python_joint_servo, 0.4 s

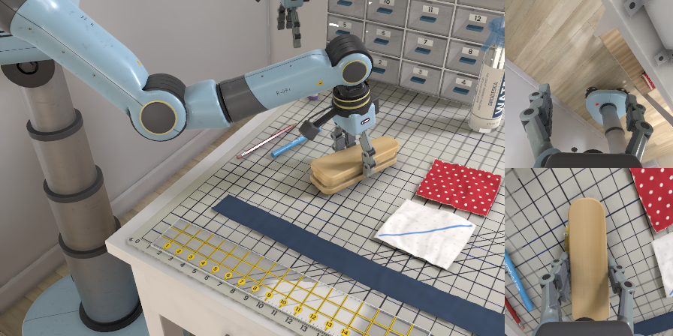R joints 37 12 69 14 -96 -22, 597 -330 28, 16 6 -98, 32 -95 -1, 54. L joints 48 0 51 0 -99 0, 615 241 30, 0 0 -100, 0 -100 0, 104. Torso joints 547. Camera 265 -1106 665, 13 78 -61, 98 -20 -4
right.servo_j([0.648, 0.213, 1.198, 0.251, -1.681, -0.388])
right.gripper.move(0.054)
left.servo_j([0.843, 0.000, 0.895, 0.000, -1.727, 0.000])
left.gripper.move(0.104)
torso.move(0.547)

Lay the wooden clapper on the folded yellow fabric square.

right.servo_j([0.645, 0.212, 1.192, 0.252, -1.672, -0.422])
right.gripper.move(0.030)
